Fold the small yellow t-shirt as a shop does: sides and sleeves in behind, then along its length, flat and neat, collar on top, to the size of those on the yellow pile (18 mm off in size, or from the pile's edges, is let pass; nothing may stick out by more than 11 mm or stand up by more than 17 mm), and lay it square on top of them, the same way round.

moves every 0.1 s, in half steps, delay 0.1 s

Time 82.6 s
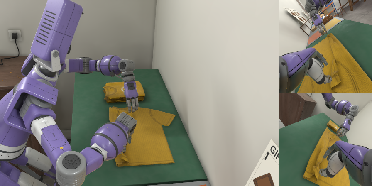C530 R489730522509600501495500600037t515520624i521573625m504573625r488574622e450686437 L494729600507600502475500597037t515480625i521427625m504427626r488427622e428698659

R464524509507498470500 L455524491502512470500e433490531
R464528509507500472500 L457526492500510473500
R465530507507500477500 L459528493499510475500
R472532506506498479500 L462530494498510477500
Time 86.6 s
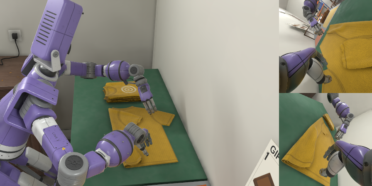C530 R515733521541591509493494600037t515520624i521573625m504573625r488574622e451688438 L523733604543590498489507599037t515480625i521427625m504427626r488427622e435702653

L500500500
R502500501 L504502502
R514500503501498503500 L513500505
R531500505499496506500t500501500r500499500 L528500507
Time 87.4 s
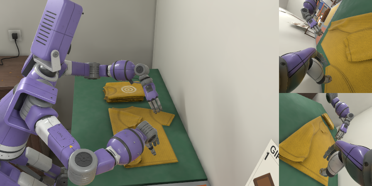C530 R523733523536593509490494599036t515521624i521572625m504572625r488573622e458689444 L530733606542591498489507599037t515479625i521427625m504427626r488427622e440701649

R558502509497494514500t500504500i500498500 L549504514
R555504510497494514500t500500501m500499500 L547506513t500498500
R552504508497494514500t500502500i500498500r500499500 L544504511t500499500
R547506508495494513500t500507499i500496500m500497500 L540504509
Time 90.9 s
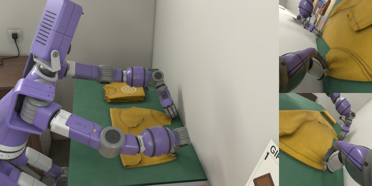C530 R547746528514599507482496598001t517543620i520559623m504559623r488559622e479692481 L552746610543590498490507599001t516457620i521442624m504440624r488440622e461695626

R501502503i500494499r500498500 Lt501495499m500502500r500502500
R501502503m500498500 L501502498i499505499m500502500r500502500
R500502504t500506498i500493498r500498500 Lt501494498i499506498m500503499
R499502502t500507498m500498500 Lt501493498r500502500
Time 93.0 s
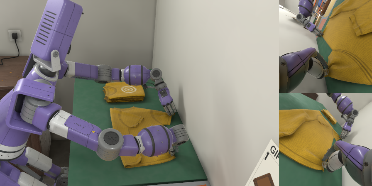C530 R546744529519598505482498598000t516543622i521558625m504555623r488553622e478691477 L550741609544590501488505599000t516457622i520443625m504445624r488448622e457697631

R494490499499502493500 L487474498504500497500e484496528
R494490499499500493500 L486474497504500497500
R495492497499500493500 L484474496504498497500
R495490497499500493500 L482476495504498497500
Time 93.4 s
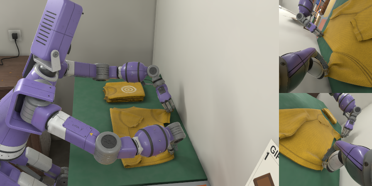C530 R545742529524597505482500598000t516543622i521558625m504555623r488553622e476691472 L548735609546589504488502599000t516457622i520443625m504445624r488448622e454696637

R492490498499500493500 L481474497504498497500
R492490498500500491500 L479474496502500496500
R492490498501500489500 L475472496501500494500
R489490499501500489500 L471472496501500494500
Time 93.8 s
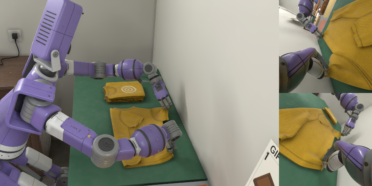C530 R544740529530595504483501598000t516544622i521558625m504555623r488553622e474691467 L544729608548587507487500599000t516457622i520443625m504445624r488448622e450697642

R487490498503500490500 L467474494501500494500
R488490496504500488500 L464476495501500494500
R487490498502500487500 L462478494499500493500
R487492498502500487500 L461480493499500493500
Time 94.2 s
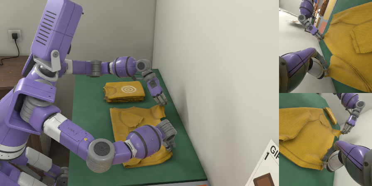C530 R542738528538592505483501599000t516544622i521558625m504555623r488553622e471692461 L537724607553585508486500599000t516457622i520443625m504445624r488448622e444697649

R486494497502500487500 L461484493499500493500
R486494497502500487500 L458490494500500491500
R484494496503500486500 L456490493500498491500e457496532
R482496495501500485500 L452492493500498491500
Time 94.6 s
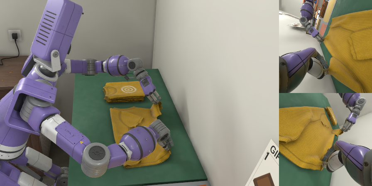C530 R539736528547588506483502599000t516544622i521558625m504555623r488553622e467692456 L528721606558581508485501599000t516457622i520443625m504445624r488448622e436698655

R481496497501500485500 L450494492498498490500
R481498497503498486500 L452496493499498488500
R484500496503500486500 L454498492499498488500
R484502496503500486500e481496477 L454504492498498490500t501489496
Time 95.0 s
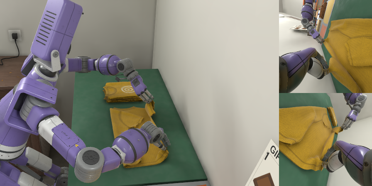C530 R536735527555583508483502599000t516544622i521558625m504555623r488553622e462692450 L519719605563577509484502599000t516457622i520443625m504445624r488448622e426697661

R483504498503500486500 L456510493498498490500
R486504497502500487500 L458516494500498491500m500503499
R486506497502500487500 L461520493500498491500i500510497
R486506497502500487500 L463522493497498492500
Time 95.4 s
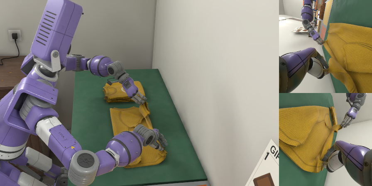C530 R533735526564576509484502599000t516544622i521558625m504555623r488553622e458692446 L509721603569571510482504598000t516456622i520442625m504445624r488448622e416697665

R486508497502498487500 L465524493497498492500
R487506498501500489500 L467524494499498493500i500511496m500503499r500501500
R489506499501500489500 L471522496499498493500t501488496
R490506497501500489500 L473522495497498492500
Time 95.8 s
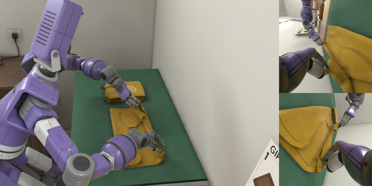C530 R530737526571570510484503599000t516544622i521558625m504555623r488553622e455693443 L502726602573567510481506598000t516457623i521443626m504446624r488449622e408696667

R490506497502500492500 L475524496499498493500
R491504500502500492500 L477524497498498495500t501491496m500504498r500501500
R494506499502500492500 L481522497498498495500i499508497
R494506499502500492500 L483522498498498495500
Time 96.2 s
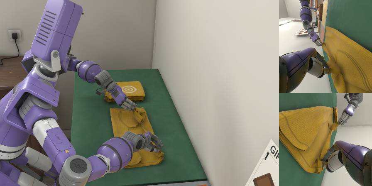C530 R528738526575565510484502599000t516544622i521558625m504555623r488553622e452694441 L497730601576564510480509598000t515453622i522446625m504446624r488450622e402696668

R494506499501500494500 L484522496498498495500
R495506497501500494500 L484520496500498496500m501503499
R496504498501500494500 L486520497500498496500
R496504498500500496500 L487520498500498496500
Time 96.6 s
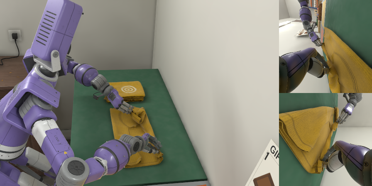C530 R527739525578561511484502599000t516544622i521558625m504555623r488553622e450695440 L494735601579561511479510597000t515453622i522445625m504447624r488450622e397699668

R496504500500500496500 L489518499500500496500
R496504500500500496500 L494512499499500497500
R498502499
hold
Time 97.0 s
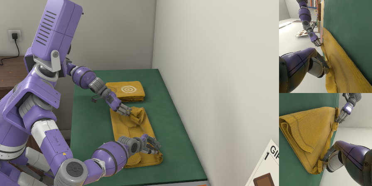C530 R527739525580559511484503599000t516544622i521558625m504555623r488553622e448696439 L492738600580559511478511597000t515453622i522445625m504447625r488450622e394701667

hold
R496502500 L498502499501500498500
R492504498500500496500 L494504499
R490504497501500494500 L489506499500500496500
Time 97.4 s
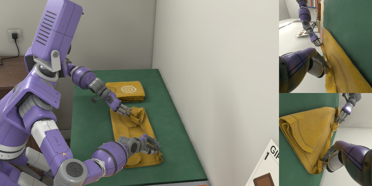C530 R526739525580559511484503599000t516544622i521558625m504555623r488553622e448696439 L492738600580559511478511597000t515453622i522445625m504447625r488450622e394701667

R486504497501500494500 L487506498500500496500
R484506496501500494500 L487508498500500496500
R484508496501500494500 L487508500500500496500
R486506497501500494500 L487508500500500496500
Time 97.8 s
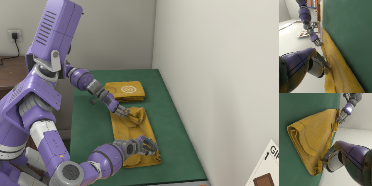C530 R523740524583555511485503599000t516544622i521558625m504555623r488553622e445698438 L489739600582556511479512597000t515453622i522445625m504447625r488450622e391702666

R486506497501500494500 L487506498502500496500
R488506496501500494500 L490506497502500496500
R490504497500500496500 L492506498500500496500
hold
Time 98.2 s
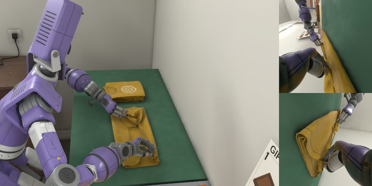C530 R521741524585551512485503599000t516544622i521558625m504555623r488553622e442700437 L487741600584554511479512597000t515453622i522445625m504447625r488450622e387704665

hold
hold
R500502500
hold
hold
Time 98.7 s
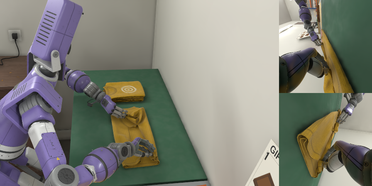C530 R520742524586550512485503599000t516544622i521558625m504555623r488553622e441700437 L487741600584553511479512597000t515453622i522445625m504447625r488450622e386705665

L495500502
R499502497 L490502502
R497502496 L487502503
R497502496t500508497i499492497 L488502501
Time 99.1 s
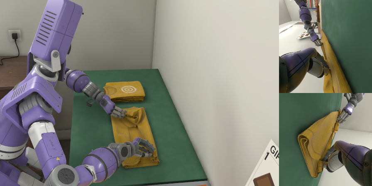C530 R520742524586550512485503599000t516544622i521558625m504555623r488553622e441700437 L486741600584553511479512597000t515453622i522445625m504447625r488450622e385704665

R497502496t500506498i499493497 L491502500t501495498i499507498m500502499r500499500
Rt500505499i499493498m500500501 L497500501t500503501i499502499m500499500r500495500
R497500496t500502500i500495499m500501501r500502500 L499498502t500512503i500496500m500494501r500492500
R497500496t500495501i500499499m500503501r500505500 L498500504t500509502i500498500m500496501r500494500
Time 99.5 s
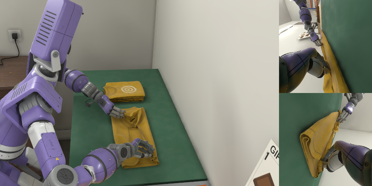C530 R520742523586550512485503599000t516544622i521558625m504555624r488553622e440700436 L484741600584553511479512597000t515455622i521445625m504446624r488447622e383704665

R498500495t499488502i500504500m500507501r500508500 Lt500512502i500493501m500492501r500491500
Rt499491502i500502500m500504501r500505500 L497500501t500504500i500498500m500498500r500497500
R499498497t499489502i500507501m500507501r500508500 L497500501t500507500i500493500m500494500r500493500
R497500496t500496500i500502500m500502500r500503500 Lt500501500i500499500m500499500r500499500
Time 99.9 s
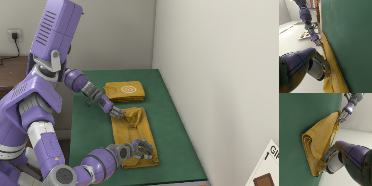C530 R519742522586550512485503599012t515534624i521560625m504561625r488560622e440699435 L483741601584553511479512597011t515466624i521440625m504439625r488439622e383703665

R497500496t500493500i500507500m500507500r500507500 L499500502t500506500i500494500m500494500r500494500
R498500495t500499500i500501500m500501500r500501500 L498498504t500502500i500498500m500498500r500499500
Rt500495500i500506500m500506500r500506500 Lt500507500i500493500m500493500r500493500
R499500497t500494500i500506500m500505500r500506500 L499500502t500507500i500493500m500494500r500494500
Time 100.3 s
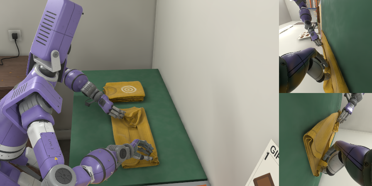C530 R519742521586550512485503599022t515528624i521565625m504566625r488566622e439699435 L483741601584553511479512597021t515471624i521435625m504435625r488435622e382702665

R499500497
Rt500499500i500501500m500501500r500501500 L499500502t500501500i500499500m500499500r500499500
R496496500501500503500t500499500i500501500m500501500r500501500 L498492499500500504500t500502500i500499500m500499500r500499500
R493490501500500504500t500499500m500502500 L496484498500500509500i500499500m500498500r500498500
